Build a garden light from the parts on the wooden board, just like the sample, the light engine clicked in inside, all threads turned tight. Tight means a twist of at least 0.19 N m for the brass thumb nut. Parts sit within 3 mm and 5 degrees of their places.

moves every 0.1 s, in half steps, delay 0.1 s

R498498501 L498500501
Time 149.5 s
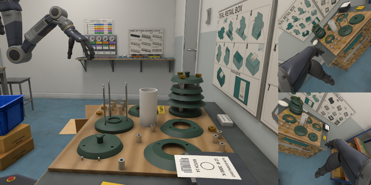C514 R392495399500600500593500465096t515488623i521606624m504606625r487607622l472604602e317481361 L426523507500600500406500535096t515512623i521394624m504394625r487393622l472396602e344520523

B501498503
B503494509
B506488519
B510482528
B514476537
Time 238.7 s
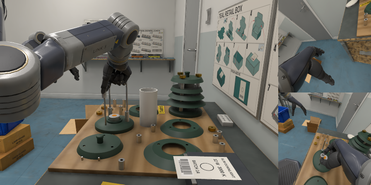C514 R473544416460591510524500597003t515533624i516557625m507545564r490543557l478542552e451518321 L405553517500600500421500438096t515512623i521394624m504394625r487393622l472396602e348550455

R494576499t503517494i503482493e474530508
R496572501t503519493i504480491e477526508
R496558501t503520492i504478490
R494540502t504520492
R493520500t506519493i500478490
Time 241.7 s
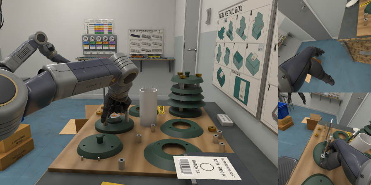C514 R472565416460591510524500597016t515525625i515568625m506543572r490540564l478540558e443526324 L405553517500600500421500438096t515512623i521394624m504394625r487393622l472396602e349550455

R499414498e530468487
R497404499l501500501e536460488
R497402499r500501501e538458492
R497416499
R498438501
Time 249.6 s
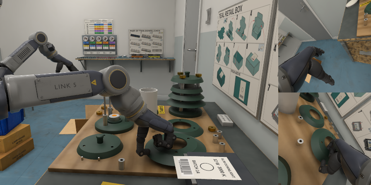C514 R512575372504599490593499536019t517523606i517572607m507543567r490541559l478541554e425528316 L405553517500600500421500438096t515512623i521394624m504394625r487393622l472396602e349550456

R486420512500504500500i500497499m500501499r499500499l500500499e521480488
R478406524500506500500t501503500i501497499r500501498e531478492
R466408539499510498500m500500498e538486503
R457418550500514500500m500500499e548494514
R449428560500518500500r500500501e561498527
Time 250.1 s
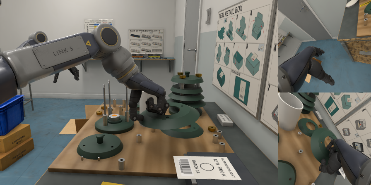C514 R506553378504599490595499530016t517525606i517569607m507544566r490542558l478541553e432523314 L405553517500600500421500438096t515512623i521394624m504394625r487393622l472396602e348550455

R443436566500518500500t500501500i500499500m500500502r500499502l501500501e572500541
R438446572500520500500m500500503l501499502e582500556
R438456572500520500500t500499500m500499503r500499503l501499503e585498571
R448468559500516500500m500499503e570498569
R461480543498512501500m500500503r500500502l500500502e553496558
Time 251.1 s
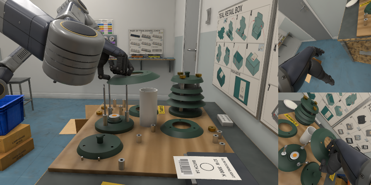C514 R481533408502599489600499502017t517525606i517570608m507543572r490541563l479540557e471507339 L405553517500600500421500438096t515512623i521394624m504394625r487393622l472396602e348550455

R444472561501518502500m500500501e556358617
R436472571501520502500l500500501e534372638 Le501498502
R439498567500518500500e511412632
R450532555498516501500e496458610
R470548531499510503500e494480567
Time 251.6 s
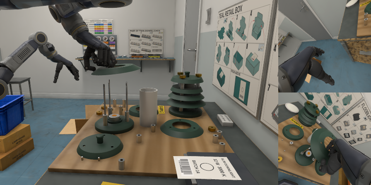C514 R466530425500599489599498486017t517525606i517570608m507543573r490540564l478540558e485472370 L405553518500600500421500438096t515512623i521394624m504394625r487393622l472396602e349550455

R489544509e495482529
R499528498e498482508
R501510497e498482504
R499502498e496482505
Re496480505
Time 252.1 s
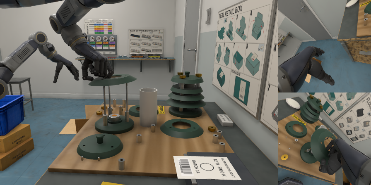C514 R464539427499599489599499483017t517525606i517570608m507543573r490540564l478540558e483467380 L405553517500600500421500438096t515512623i521394624m504394625r487393622l472396602e348550455

hold
hold
hold
hold
R499502498502498499500e498490501
R499504498502494499500e497482502
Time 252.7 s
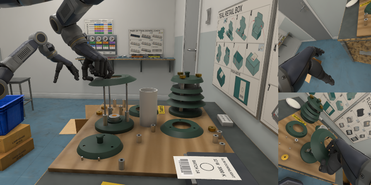C514 R463539428499599489599499483017t517525606i517570608m507543573r490540564l478540558e483464381 L405553517500600500421500438096t515512623i521394624m504394625r487393622l472396602e349550455

R501504497499492498500e497480502
R501502497499494498500e497482502
R499502498e500490500
Re499496503
hold
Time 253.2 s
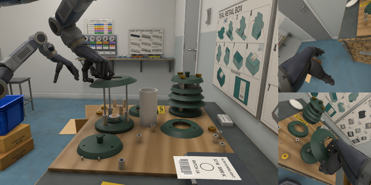C514 R464540427500599489599499488017t517525606i517570608m507543573r490540564l478540558e482460381 L405553517500600500421500438096t515512623i521394624m504394625r487393622l472396602e348550455

R499498498
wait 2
R499500498
R499502498500498500500
R499504498
R499506498
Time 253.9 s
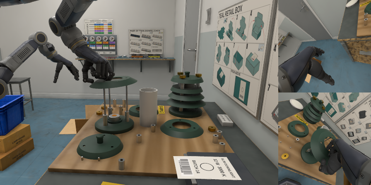C514 R464541427500599489599499488017t517525606i517570608m507543573r490540564l478540558e482460381 L405553517500600500421500438096t515512623i521394624m504394625r487393622l472396602e348550455

R499508498
R497508499
R497508499
R497506499
R499506498
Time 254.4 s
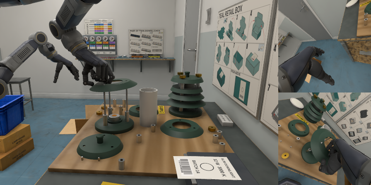C514 R464543427500599489599499488017t517525606i517570608m507543573r490540564l478540558e482462382 L405553517500600500421500438096t515512623i521394624m504394625r487393622l472396602e348550455

R499506498
R499504498
hold
hold
hold
R497518499
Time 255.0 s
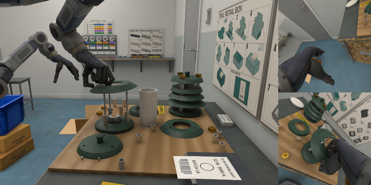C514 R464545427500599489599499488017t517525606i517570608m507543573r490540564l478540558e482463382 L405553517500600500421500438096t515512623i521394624m504394625r487393622l472396602e348550455

R497540499
R497554499e501532516
R499560498e499534517
R499562498e498538518
R499560498e498540516
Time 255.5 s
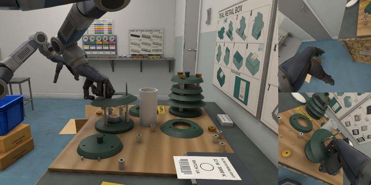C514 R464558427500599489599499488017t517525606i517570608m507543573r490540564l478540558e482470385 L405553517500600500421500438096t515512623i521394624m504394625r487393622l472396602e348550455

R499554498e498534511
R499544498e496528512
R497522499
R497504499
hold
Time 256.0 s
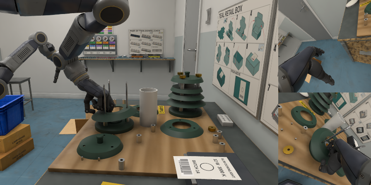C514 R464569427500599489599499488017t517525606i517570608m507543573r490540564l478540558e482478388 L405553517500600500421500438096t515512623i521394624m504394625r487393622l472396602e348550455

R499500498
hold
hold
Rt500499501i500501500
Rt499494505i499506504m500500501r500500501l501499501
Rt498489507i498511506
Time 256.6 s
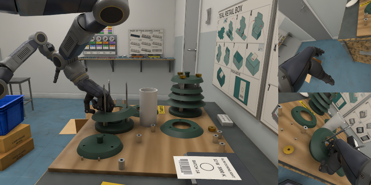C514 R464569427500599489599499488017t517524606i517570608m507543573r490540564l478540558e482478389 L405553517500600500421500438096t515512623i521394624m504394625r487393622l472396602e348550455

Rt497488506i498512506m500500501r500500501
Rt498490504
Rt499494502
R501490497t500498501i499505501
R502474499
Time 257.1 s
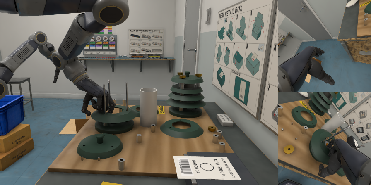C514 R463569427500599489599499489038t514509614i515581615m507543574r490540566l479539559e482478389 L404553518500600500421500438096t515512623i521394624m504394625r487393622l472396602e348550455

R502452499
R499430498i500499500e503454483
R496420498e502448482
R496422498e500450481
R499434498e497458485
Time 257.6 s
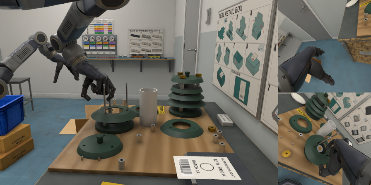C514 R464552427500599489599499488038t515510614i515583615m507543574r490540566l479539559e482469385 L405553517500600500421500438096t515512623i521394624m504394625r487393622l472396602e348550455

R500450500e498468487
R500470500
R497488499
hold
hold
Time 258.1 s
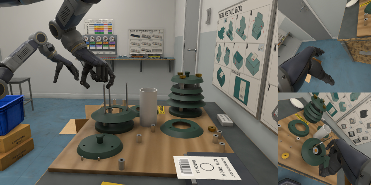C514 R464543427500599489599499488038t514510614i515583615m507543574r490540566l479539559e482462382 L405553517500600500421500438096t515512623i521394624m504394625r487393622l472396602e349550455

hold
R499498498
hold
Rt501499502i500503503
Rt502492507i500510508
Rt501485509i500518509
Rt501483507i501518505
Rt500488502
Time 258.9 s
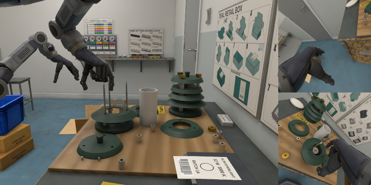C514 R464543427500599489599499488058t516498623i514600625m507543574r490540566l479539559e482462382 L405553517500600500421500438096t515512623i521394624m504394625r487393622l472396602e349550455

Rt500493499
Rt499496499
hold
hold
hold
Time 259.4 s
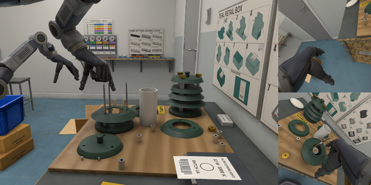C514 R464543427500599489599499488071t515487623i515604624m507543574r490540566l479539559e482462382 L405553517500600500421500438096t515512623i521394624m504394625r487393622l472396602e349550455

hold
Re506518491
Re508534487
Rt500501500i500499500e507542488
R501490497t500509501i500491501
R502476496t500511502i500488501e497472495
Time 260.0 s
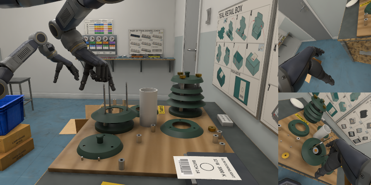C514 R464543427500599489599499488070t515488623i515603625m507543574r490540566l479539559e483468380 L405553517500600500421500438096t515512623i521394624m504394625r487393622l472396602e348550455

R508462490504500499500t500515501e496446479
R516452480509498499500t500513500i500496498e497452449
R530456466513496498500t500510500i500494499
R545470451521496498500t500511500i500490500e494496375
R553486443523496499500t500511500i500488500e485522350
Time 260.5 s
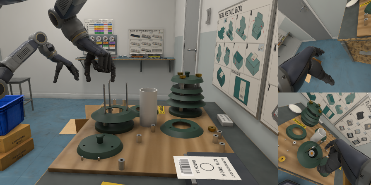C514 R468533423501600495599499490044t515507624i515588625m507543574r490540566l479539559e483458368 L404553518500600500421500438096t515512623i521394624m504394625r487393622l472396602e348550455

R555498442523496499500t500510500i500489500e470534345
R556506444525496498500t500509500i500488500
R555512445525496498500t500508500i500495500
R552518444522496497500t500502500i500494500
R550526445522496497500t500503500e417522399
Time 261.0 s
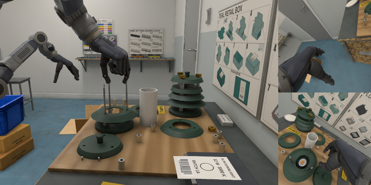C514 R484533409501598518600500494021t515521625i516571626m507543574r490540566l479539559e472465327 L405553517500600500421500438096t515512623i521394624m504394625r487393622l472396602e348550455

R548536449521496498500t500502499i500495499e420524416
R544544454519496500500t500508498i500491498m500500498r500501498l500501498e433522439
R537554461516498499500t500502500i499500500m500500501r500500501l500501500e451528458
R530564469513498498500l500500501e465546473
R521570477511498498500e473560484
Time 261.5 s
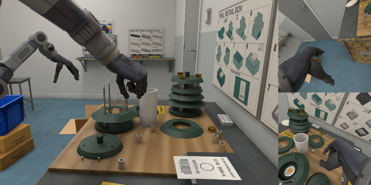C514 R497544397501594535600500498011t515528623i515564625m507543573r490540565l479540558e453472306 L405553517500600500421500438096t515512623i521394624m504394625r487393622l472396602e349550455

R513572484507500500500i500502500
R504570492
R501564497
R499550498
R497534499
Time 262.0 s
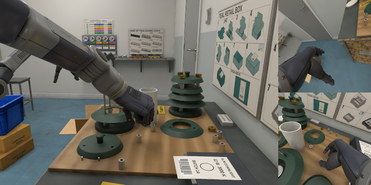C514 R501563393500591541600500498015t515525624i515568625m507543575r490540567l479539560e448489304 L405553517500600500421500438096t515512623i521394624m504394625r487393622l472396602e349550455

R497518499
R497508499
hold
hold
hold
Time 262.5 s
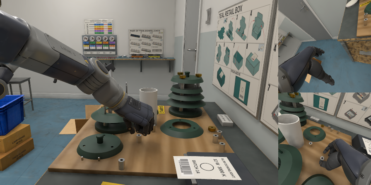C514 R501569393501591540600500498015t515525624i515568625m507543575r490540567l479539560e447494305 L405553517500600500421500438096t515512623i521394624m504394625r487393622l472396602e349550455

R498510501
R498522501502498499500e499516506
R498524501
R498520501
R497512499
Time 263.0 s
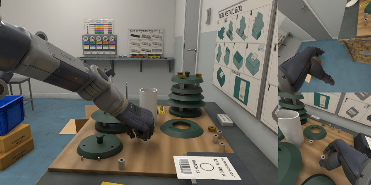C514 R501573394500591541600500499015t515525624i515568625m507543575r490540567l479539560e446496305 L405553517500600500421500438096t515512623i521394624m504394625r487393622l472396602e349550455

R497504499
hold
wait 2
Rt500505500i500495500
hold
Rt500505500i500495500
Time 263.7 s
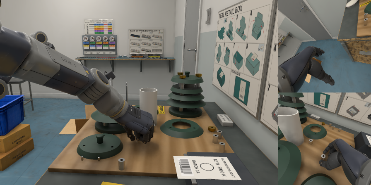C514 R501575394501591541600500499012t515528624i515566625m507543575r490540567l479539560e446498306 L405553517500600500421500438096t515512623i521394624m504394625r487393622l472396602e349550455

Rt500505500i501495500
Rt500504500i501495500
Rt500505500i501495500
Rt500501500i500499500
Rt500505498i500495498m500500499r500500499l500500499
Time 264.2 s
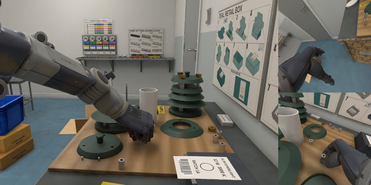C514 R501574394501591541600500499004t515533625i516560626m507543575r490540567l479539560e446498306 L405553517500600500421500438096t515512623i521394624m504394625r487393622l472396602e349550455

Rt501509497i501491497m500500497r500500497l500500497
Rt501512496i501489496l501500497
R497486499m500500497r500500497
R497466499m500500497r500500497l501501497
R496440505i502490497m500500497
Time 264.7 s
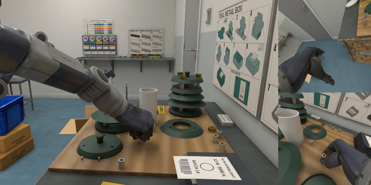C514 R501572394500591541600500499002t515534624i516559625m507544571r491540563l479539557e446497305 L405553517500600500421500438096t515512623i521394624m504394625r487393622l472396602e349550455

R494418516500498500500m500500497r500500497l500500498e526436500
R489410531500496500500m500500497r499500497l500500498e536428507
R483412547500494500500e541440518
R478416558500494500500m500500497r500501497l500500498e545446525
R477420563500494500500
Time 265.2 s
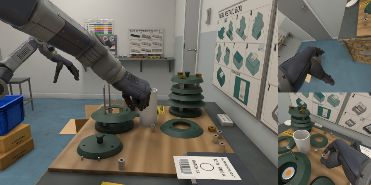C514 R498550402499591541600500502002t515534624i516559625m507544567r490540559l479540553e453482306 L405553517500600500421500438096t515512623i521394624m504394625r487393622l472396602e348550455

R476422566500492500500t502511497m500500497l500501498
R476422566500492500500e548454547
R475428564500492500500m500501498r499501499e546450551
R475438564500492500500
R481466551500494500500
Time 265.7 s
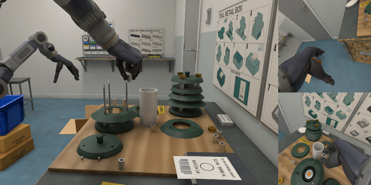C514 R492530419497591540600500509002t515535624i516559625m507544563r490541557l478541551e466469318 L405553517500600500421500438096t515512623i521394624m504394625r487393622l472396602e348550455

R490506525i501489496r500502499l500501500
R497524507
R497516499
hold
hold
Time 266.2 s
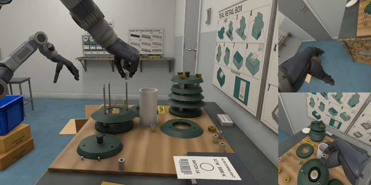C514 R490531425496591540599500511002t515534624i516559625m507545563r490543556l478542551e471470324 L405553517500600500421500438096t515512623i521394624m504394625r487393622l472396602e348550455

hold
hold
R497506499
R496510501
R496510501
R497508499
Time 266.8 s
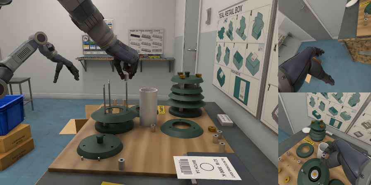C514 R490532425496591540599500511002t515534624i516559625m507545563r490543556l478542551e471471324 L405553517500600500421500438096t515512623i521394624m504394625r487393622l472396602e348550455

R497508499e502502503
R497508499e502502503
R498508501e503504501
R497508499
R497506499
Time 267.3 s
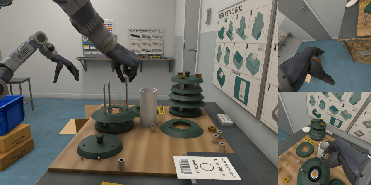C514 R490535425496591540599500511002t515534624i516559625m507545563r490543556l478542551e471472324 L405553517500600500421500438096t515512623i521394624m504394625r487393622l472396602e349550455

hold
R497500499
Rt503511497
hold
hold
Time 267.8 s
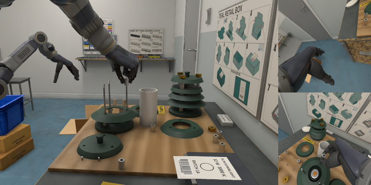C514 R490536425496591540599500511003t515534624i516559625m507545563r490543556l478542551e471473325 L405553517500600500421500438096t515512623i521394624m504394625r487393622l472396602e349550455

R498516501t503517494i503484494
R498536501t503522492i504480492
R497554499t503522491e502540499
R500564500i503479491e501546504
R498568501e498554504
